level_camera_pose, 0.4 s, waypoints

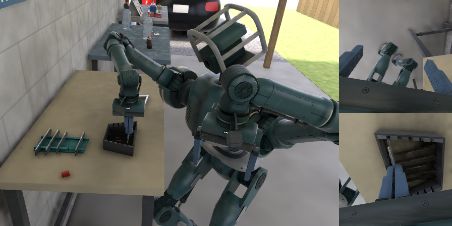R -110 579 899, 1 100 5, -100 1 -2, 2. L 152 415 512, 0 100 0, -93 0 36, 110. Base. Camera 656, 4 48 87, 100 -7 0
R473645475501600505400501498002 L538604378500600500407500536110 B500500500

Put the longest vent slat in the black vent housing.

R473647475501600505400501498000
